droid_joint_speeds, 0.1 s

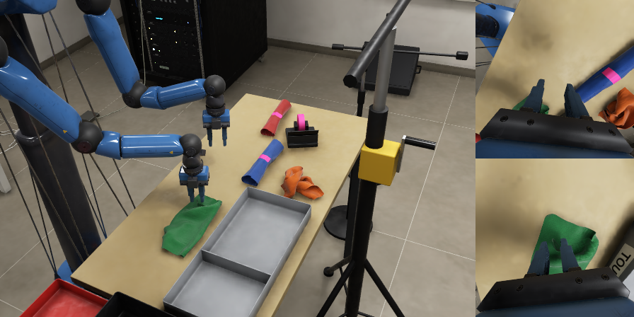R joints -35 26 57 0 -84 101, 491 75 39, -1 0 -100, 92 40 -1, 25. L joints 11 7 102 4 -110 -70, 467 277 136, 0 -7 -100, 87 50 -4, 41. Torso joints 842. Base. Camera 1269 -955 1165, -40 69 -60, 88 47 -6

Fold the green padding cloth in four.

[-0.01, 0.10, -0.35, 0.00, 0.25, 0.01, 0.73, 0.00, 0.00, -0.01, 0.00, 0.00, 0.00, 0.57, 0.000, 0.000, 0.000, 0.00]
